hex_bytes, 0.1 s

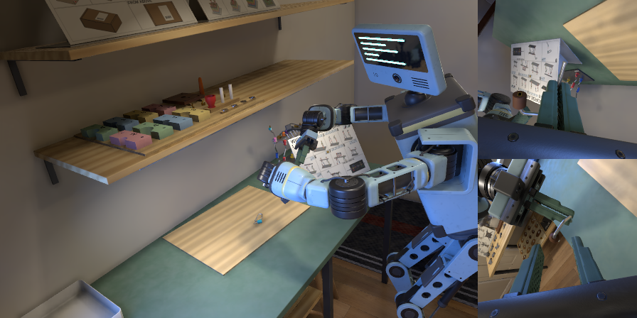R 166 610 1300, -41 58 -70, -31 64 71, 36. L 111 668 1249, 35 59 73, -94 23 26, 3. Base. Camera 916, -5 40 92, 99 12 0

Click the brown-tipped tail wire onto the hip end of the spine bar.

800800800800800800ACA800800800800800800FFF80A7EA818
